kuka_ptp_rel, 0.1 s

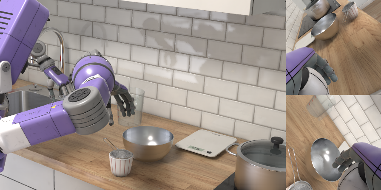R joints 141 21 -83 107 -99 75 -149, 480 65 201, 23 -18 -96, 58 81 -1, 84, tips 15 -3 124, 21 96 125, 4 96 126, -12 97 122. L joints 110 122 -68 115 124 -70 -46, 295 459 128, 3 4 -100, -80 60 0, 35, tips 16 -24 124, 21 -72 125, 4 -76 125, -12 -77 122. Torso joints 382. Camera 282 -1371 730, 18 94 -30, 98 -18 4

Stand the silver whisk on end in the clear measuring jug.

R: GRIP(83.7)
L: PTP_REL {A1 0.27, A2 -0.01, A3 -2.40, A4 0.16, A5 0.04, A6 0.89, A7 -3.04}
L: GRIP(43.3)
